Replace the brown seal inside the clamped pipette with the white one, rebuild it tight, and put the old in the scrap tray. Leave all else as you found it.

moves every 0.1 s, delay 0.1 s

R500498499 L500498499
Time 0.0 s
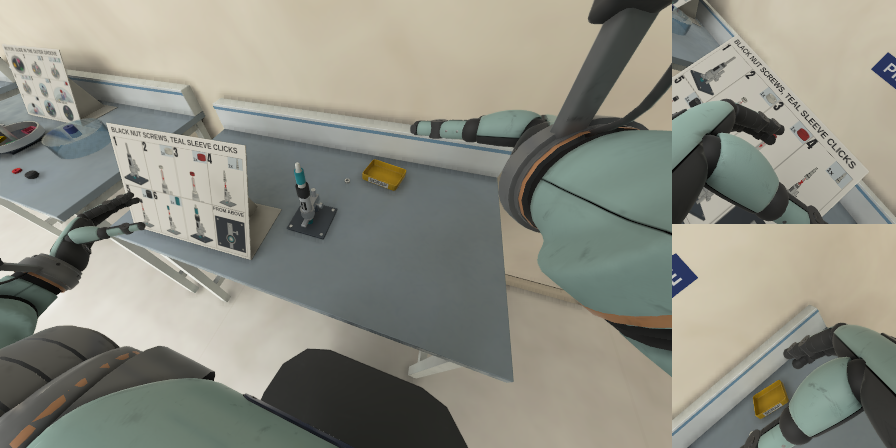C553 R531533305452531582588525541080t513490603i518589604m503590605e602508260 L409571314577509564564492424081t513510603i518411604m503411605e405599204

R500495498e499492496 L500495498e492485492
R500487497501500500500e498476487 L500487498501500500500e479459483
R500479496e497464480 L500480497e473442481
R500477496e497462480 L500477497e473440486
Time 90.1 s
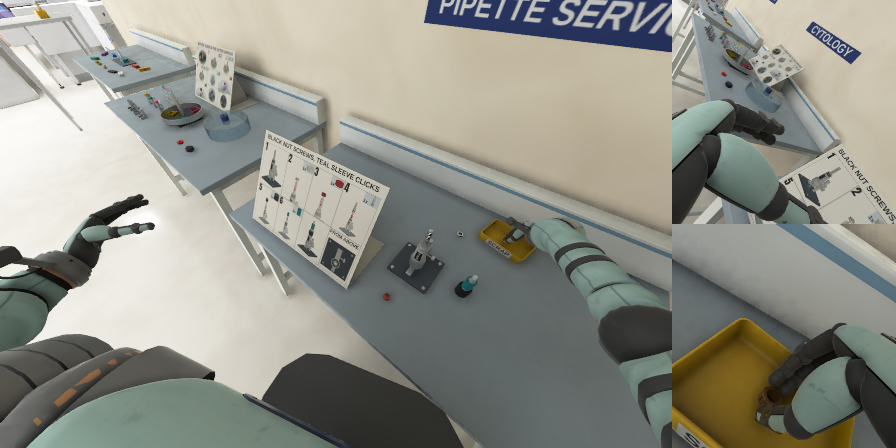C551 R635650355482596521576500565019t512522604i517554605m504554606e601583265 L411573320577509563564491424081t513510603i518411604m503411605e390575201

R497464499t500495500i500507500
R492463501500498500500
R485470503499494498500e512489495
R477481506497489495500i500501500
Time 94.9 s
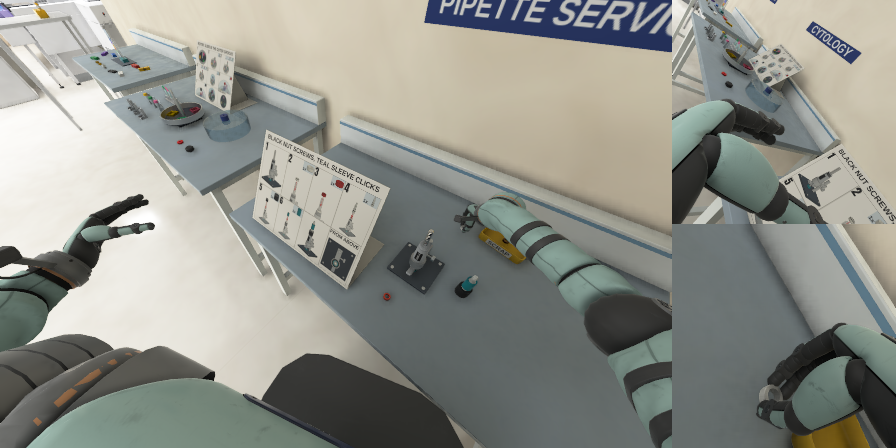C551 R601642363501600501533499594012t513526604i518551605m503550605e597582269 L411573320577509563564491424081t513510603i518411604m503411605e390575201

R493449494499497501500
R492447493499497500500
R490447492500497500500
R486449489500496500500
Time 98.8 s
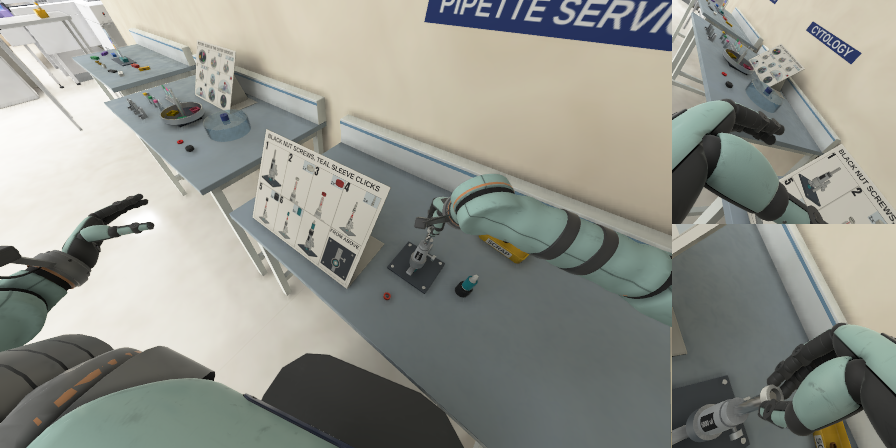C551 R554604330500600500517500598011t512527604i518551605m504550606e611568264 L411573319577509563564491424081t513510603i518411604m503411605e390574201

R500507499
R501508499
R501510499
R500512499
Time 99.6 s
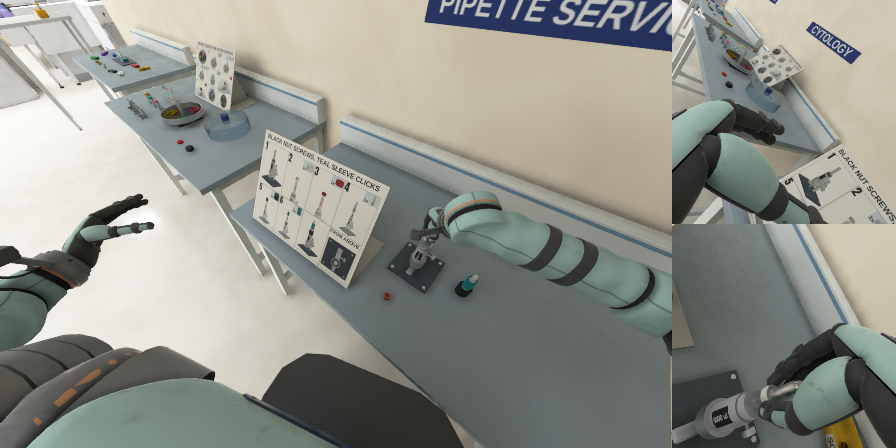C551 R554613330500600500517500599011t512527604i518551605m504550606e610573262 L411573320577509563564491424081t513510603i518411604m503411605e390574201

R501512499
R500509499
R500508499
R501507499
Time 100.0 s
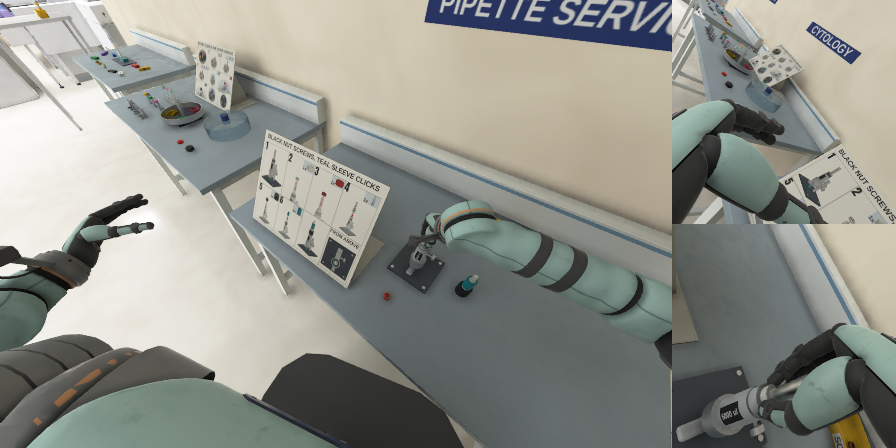C551 R554617331500600500517500599010t513527604i518551605m503550605e610576262 L411573320577509563564491424081t513510603i518411604m503411605e390574201

R501508499
hold
hold
hold
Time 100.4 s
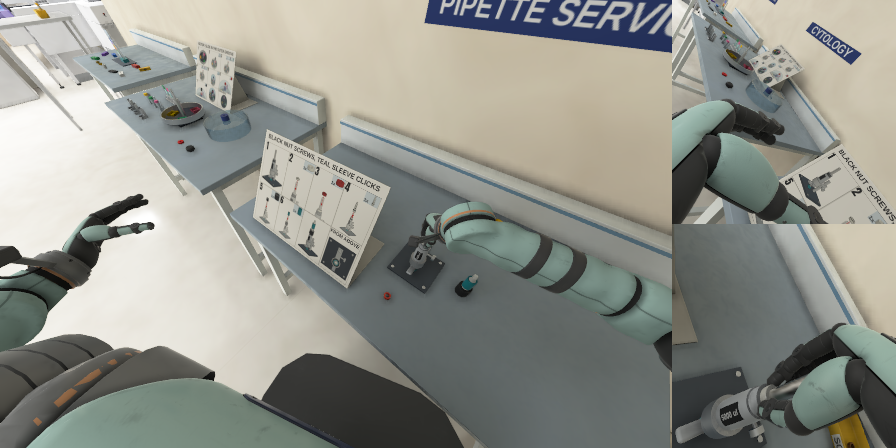C550 R555617331500600501517499599010t513527604i518550605m503550605e610576262 L411573320577509563564492424081t513510603i518411604m503411605e390574202

R501505499t501512496i500492497m500496498
R501503499t500501500i500500501m500500501
R500502499t500499500i500501500m500501500
R500500499t500499500i500502500m500502500
Rt500499499i500502499m500503500
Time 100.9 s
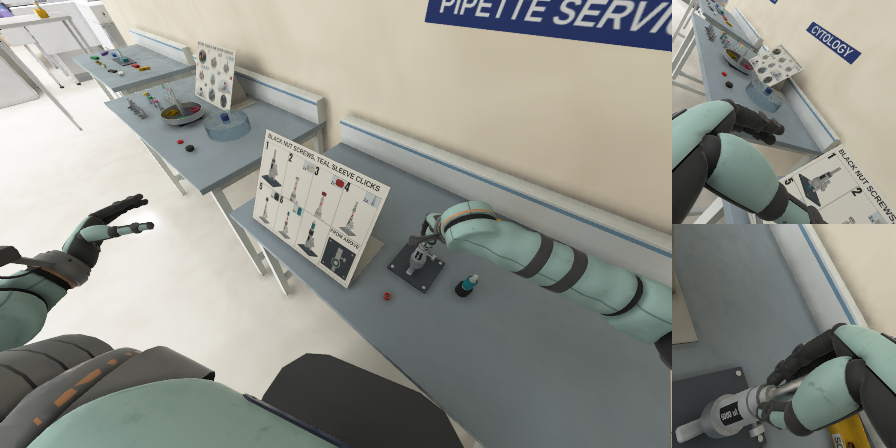C551 R554617331500600501517499599013t513525605i518552606m503550605e610576261 L411573319577509563564491424081t513510603i518411604m503411605e390574201

R500497499t500498500i500503500m500504501
R500485499t500493500i500508500m500511501
R500473499
R501469499t500496500m500506500
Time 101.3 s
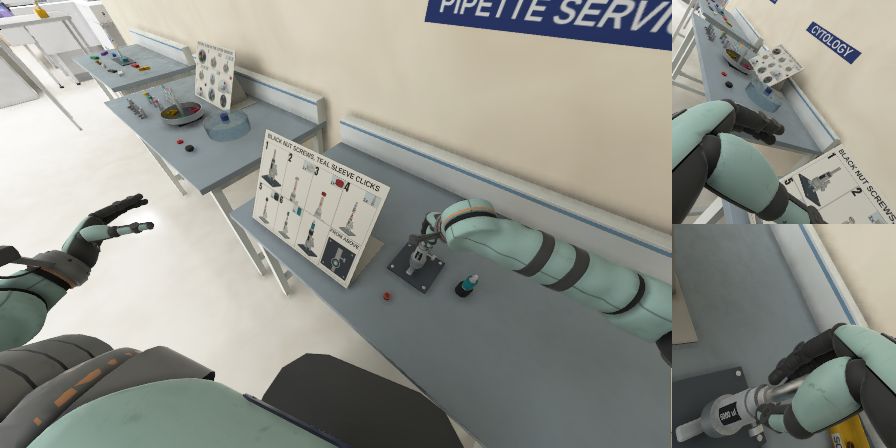C551 R554614330500600500517500599020t513522604i518555605m503555605e610575262 L411573319577509563564491424081t513510603i518411604m503411605e390574201

R500468499
R498465497
R494467492
R483482481
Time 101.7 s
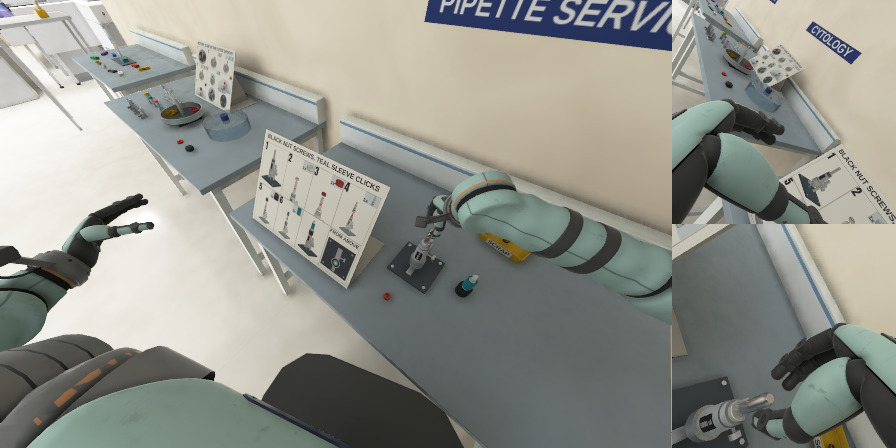C551 R554601330500600500517500599029t513518604i518560605m503561605e611567264 L411573319577509563564491424081t513510603i518411604m503411605e390574201

R472500471
R468513467
R470520469
R478530476
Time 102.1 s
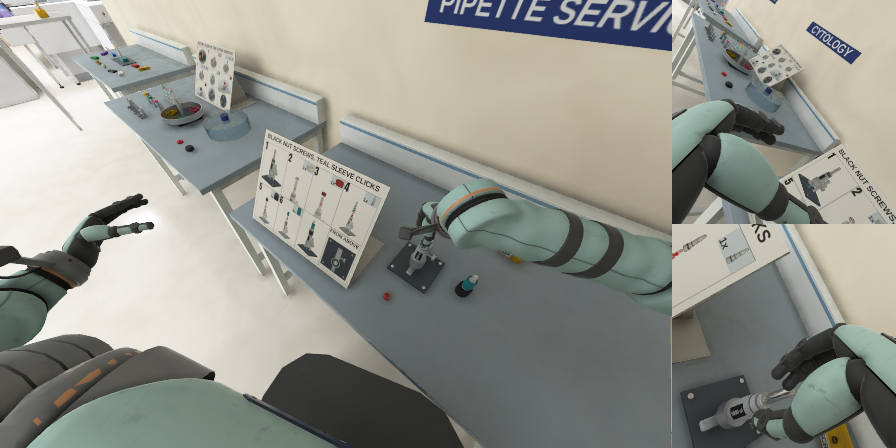C551 R543599319500600500517500599030t513518604i518560605m503561605e608564268 L411573319577509563564491424081t513510603i518411604m503411605e390574201

R485540483
R492545490
R496547494
R497547495
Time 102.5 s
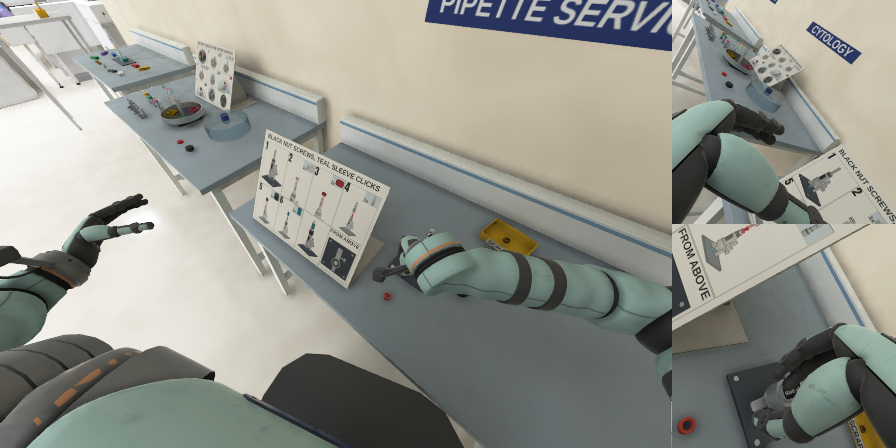C551 R536616312500600500517500599030t513518604i518560605m503561605e604575267 L411573319577509563564491424081t513510603i518411604m503411605e390574201

R497545495
R498538496
R498528497
R500515498
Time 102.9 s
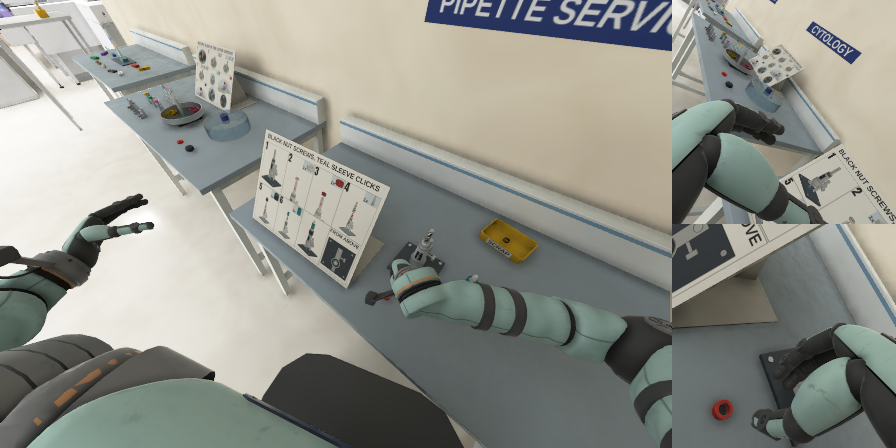C551 R534634310500600500517500599029t513518604i518561605m503561605e601587262 L411573319577509563564491424081t513510603i518411604m503411605e390574201

hold
hold
R500498499
R500500499
R498509500e497501500
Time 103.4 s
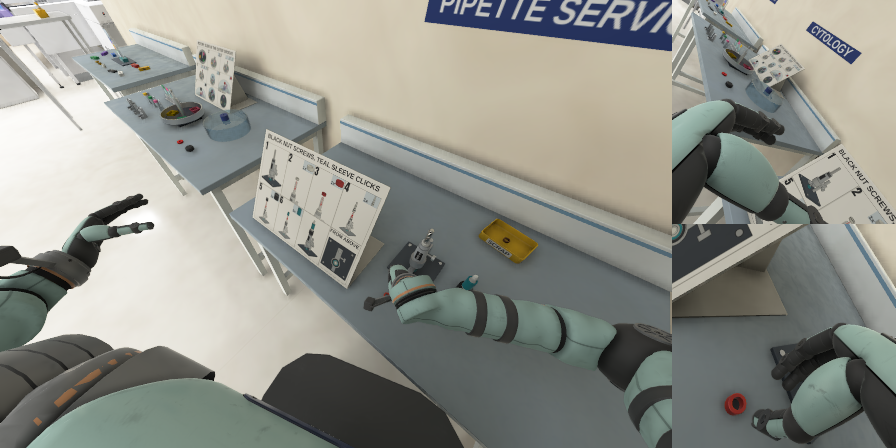C551 R534640310500600500517500599029t513518604i518561605m503561605e600589261 L411573319577509563564491424081t513510603i518411604m503411605e390574201

R497517500e494505500
R497518500e494507499
R498516500
R499511500
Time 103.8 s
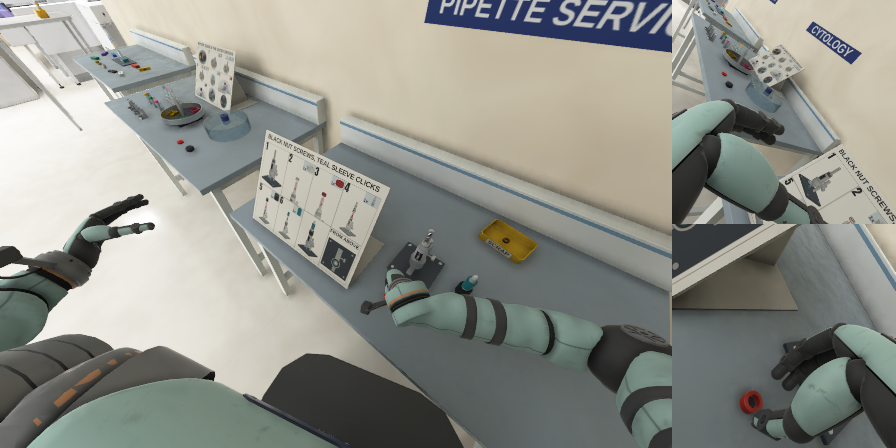C551 R533647310500600500517500599029t513518604i518561605m503561605e599591261 L411573320577509563564491424081t513510603i518411604m503411605e390575201

R500508499
R501507499
R501506499
hold
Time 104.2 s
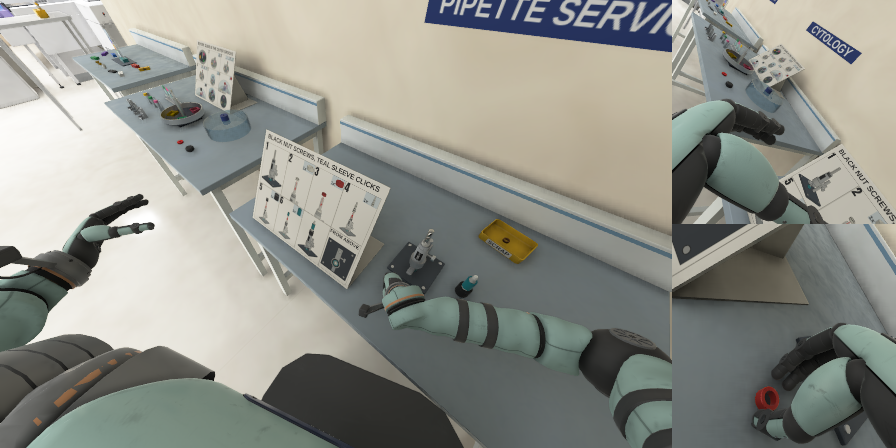C551 R532651311500600500517500599029t513518604i518561605m503561605e597593260 L411573320577509563564491424081t513510603i518411604m503411605e390575201

R501500500
Rt500503500i500498500m500497500
R501499499t500505500i500496500m500495500
hold
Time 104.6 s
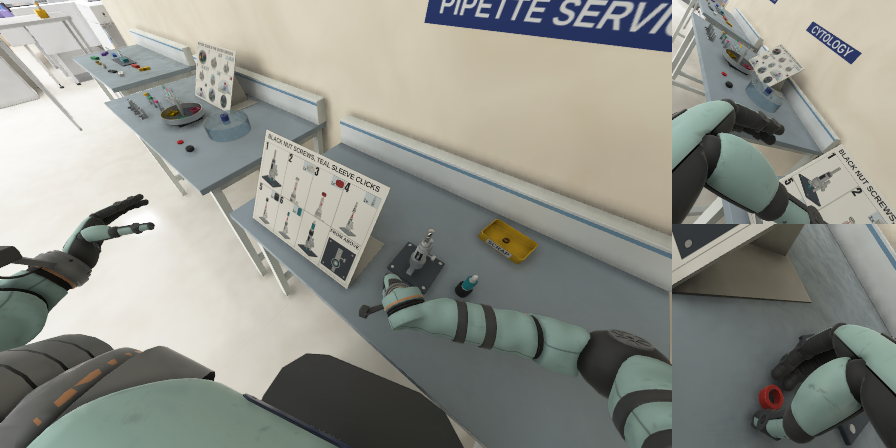C551 R532652311500600500517500599029t513518604i518560605m503560605e597594260 L411573320577509563564491424081t513510603i518411604m503411605e390575201

Rt500505500i500496500m500495500
Rt500505500i500495500m500495500
Rm500495500
Rt500505500i500495500m500495500
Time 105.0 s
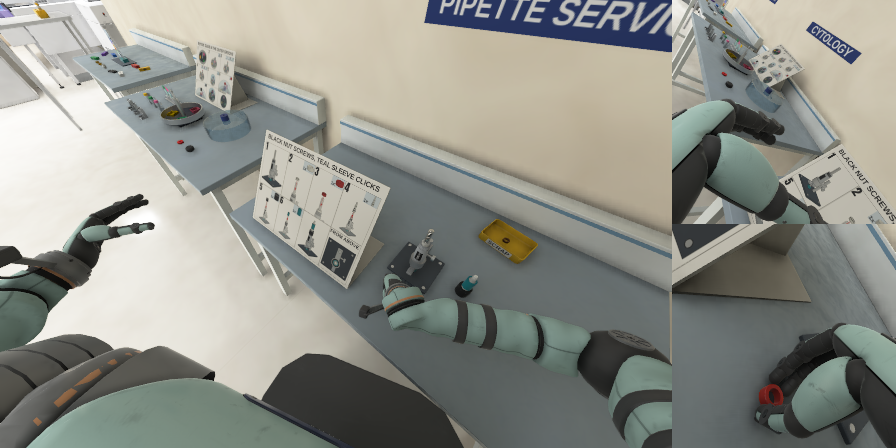C551 R532652311500600500517500599018t513523605i518554605m503553605e597594260 L411573320577509563564491424081t513510603i518411604m503411605e390575201

Rt500505500i500495500m500495500
Rt500501500i500497500m500499500
Rt500507498i499498499m500499499
Rt501512496i499495498m501497498
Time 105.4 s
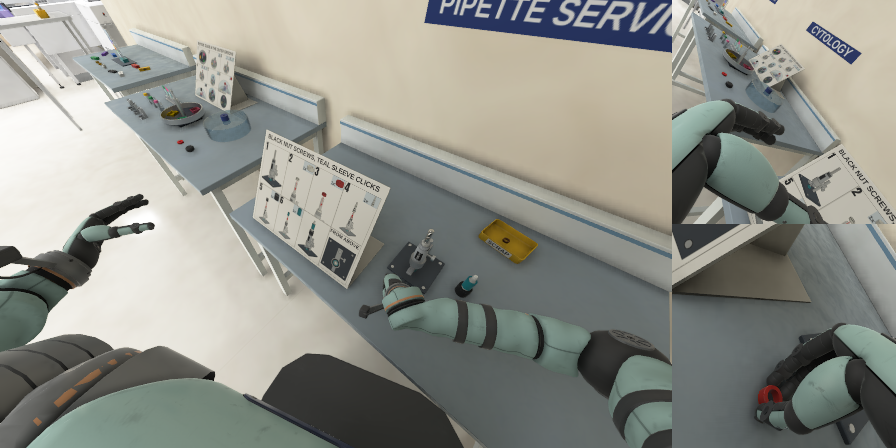C551 R532652311500600500517500599014t513524605i518552606m503550606e597594260 L411573320577509563564491424081t513510603i518411604m503411605e390575201

Rt501516495i499493497m501495498
Ri500492497
Ri500491497m500494498
hold
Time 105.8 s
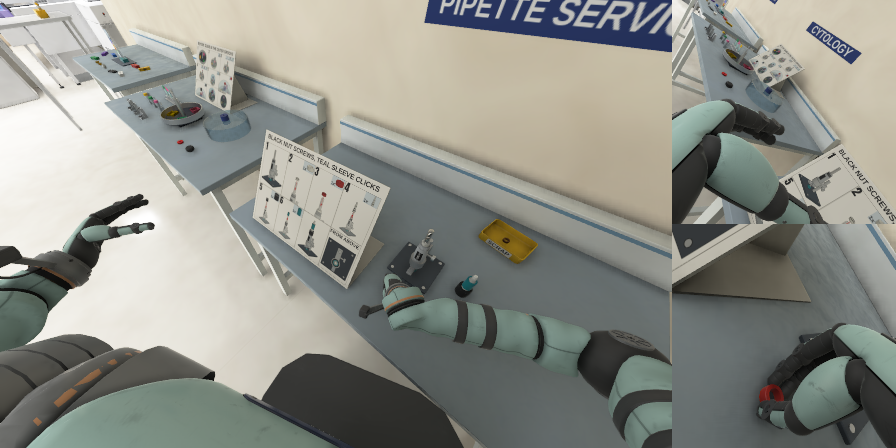C551 R532652311500600500517500599012t513526604i518551605m504551606e597594260 L411573320577509563564491424081t513510603i518411604m503411605e390575201

hold
R501488499
R501475499t501512497i499494498e504491505
R501467501t501510497i499495498m500495498e506487507
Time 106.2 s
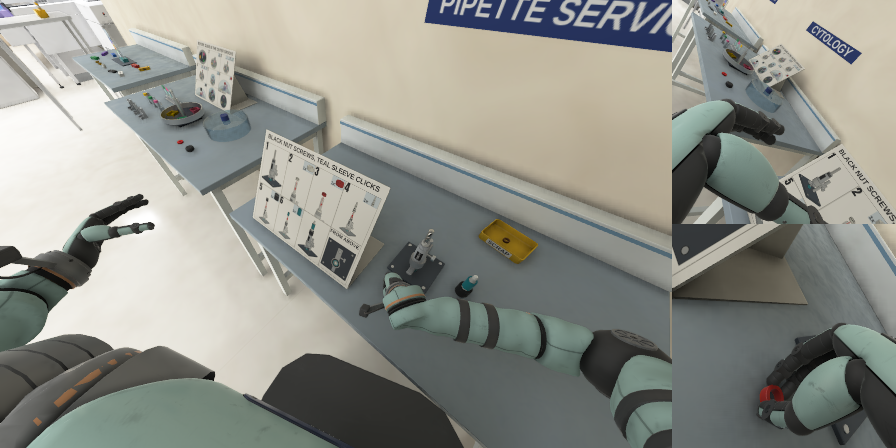C551 R532649310500600500517500599012t513526604i519551605m503551606e598593260 L411573320577509563564491424081t513510603i518411604m503411605e390575201

R502461502e506485507
R504454502e507481509
R504449502t501511497i499494498m501495498e507477511
R504446502t501513496i499493498e506473512
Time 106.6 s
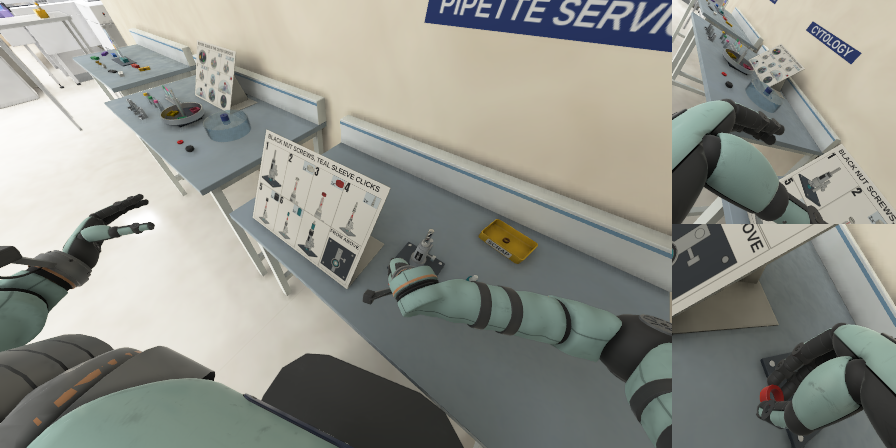C551 R533631311500600500516500599012t513526604i518551605m503550606e600586263 L411573320577509563564491424081t513510603i518411604m503411605e390574201

R505446503t501514496i499492498e506470513
R508448506e507468511
R514451511m500494497
R523459520
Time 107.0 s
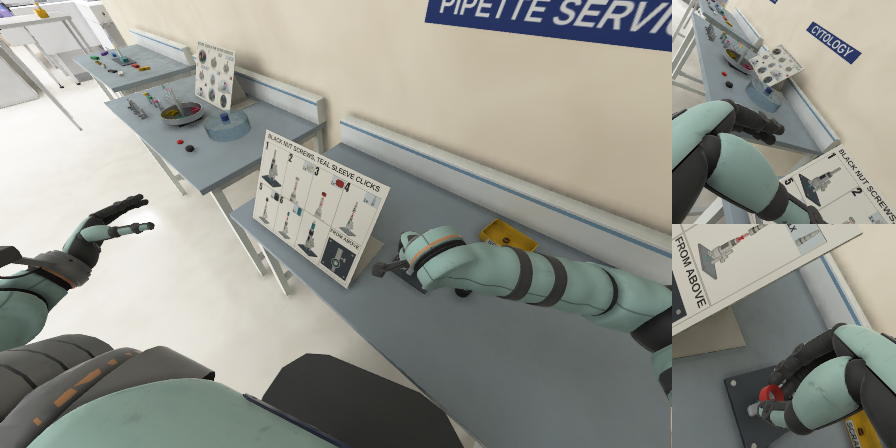C551 R536608314500600500516500599012t513526604i518551605m503551606e604574268 L411573320577509563564491424081t513510603i518411604m503411605e390575201

R531471527
R535480530
R534489529
R524502520
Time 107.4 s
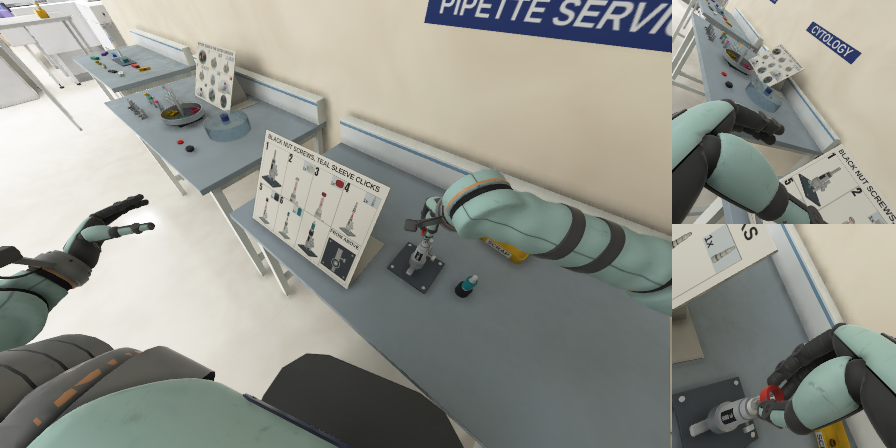C551 R548598324500600500516500599012t513526605i518551605m503550605e610565267 L411573320577509563564491424081t513510603i518411604m503411605e390575201

R513512510
R505511503t501511497i500493498m501495498
Rt501509497i500494498m501496498
hold
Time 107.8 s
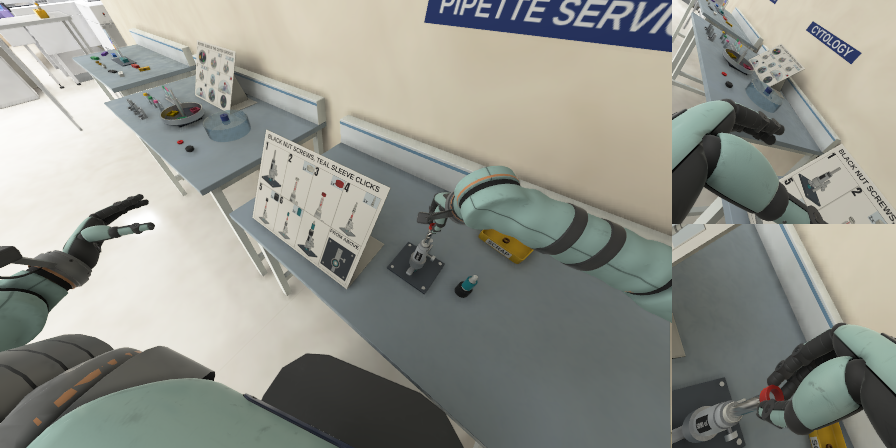C551 R554601330500600500516500599012t513526605i518551605m503550605e611567264 L411573320577509563564491424081t513510603i518411604m503411605e390575201

hold
R500500498i499495498
R500502498
R500503498
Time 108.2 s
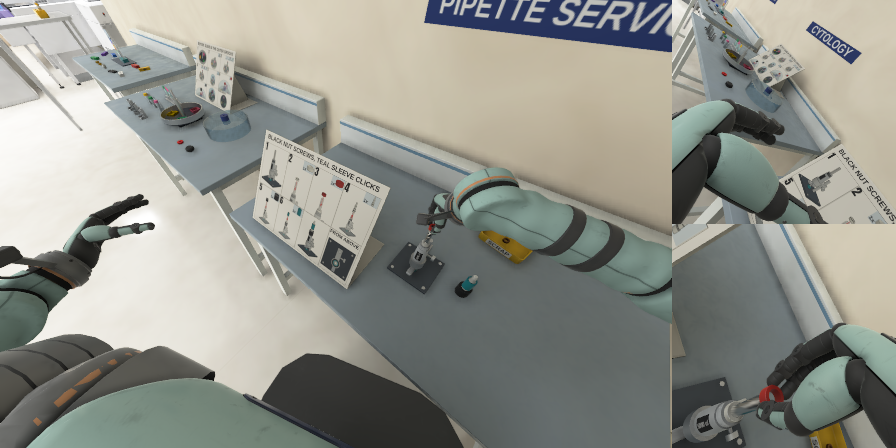C551 R554601330500600500517500599012t513526604i518551605m503550605e611567264 L411573320577509563564491424081t513510603i518411604m503411605e390575201

R500502498
R500502499
R500502499
hold
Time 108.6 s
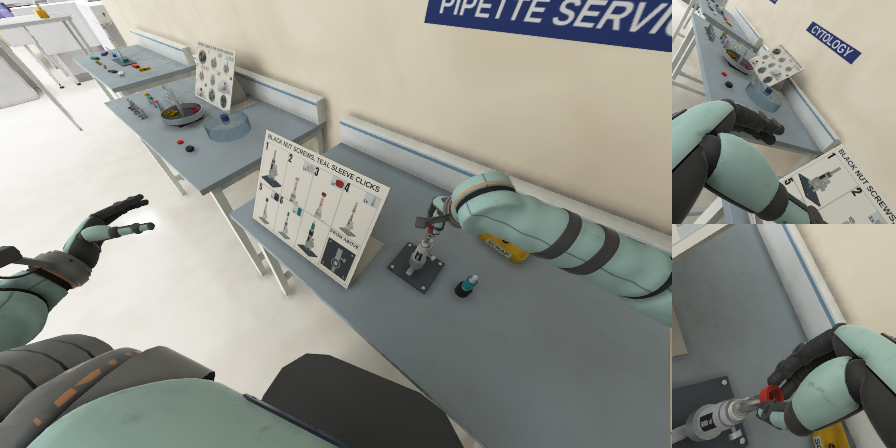C551 R554603330500600500517500599012t513526604i518551605m503550605e611569264 L411573320577509563564491424081t513510603i518411604m503411605e390575201

hold
R501499499t501511497i500494498
hold
Rt501514496i499492497m500495498
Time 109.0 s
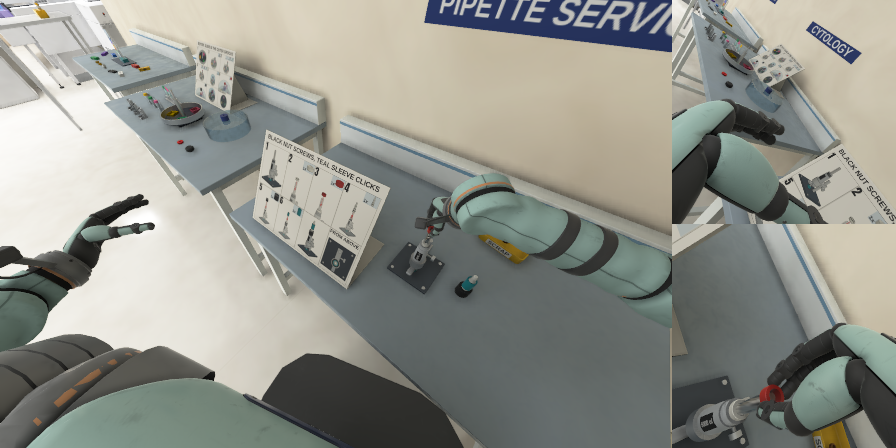C551 R554604330500600500517500599012t513526604i518551605m503550605e611569264 L411573320577509563564491424081t513510603i518411604m503411605e390575201

Rt502520493i499488496m500492497
R500499499
R500500499t501517494i499490496m501493497
Rt501516495
